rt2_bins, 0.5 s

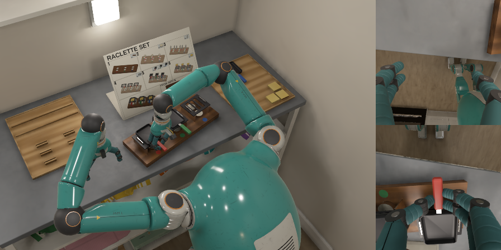R 395 52 95, 3 4 -100, -6 100 4, 10, tips 0 -14 144, 12 13 146, -12 13 146. L 391 311 167, -2 -1 -100, -8 -100 1, 115, tips 0 67 145, 12 -66 146, -12 -65 146. Base. Camera -436 662 1431, 48 -43 -76, -63 -77 4

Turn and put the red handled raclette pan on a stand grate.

0 128 128 127 128 128 128 255 128 109 138 128 144 136 128 145 136 128 128 128 128 128 128 21 128 128 128 128 128 128 128 128 128 128 128 128
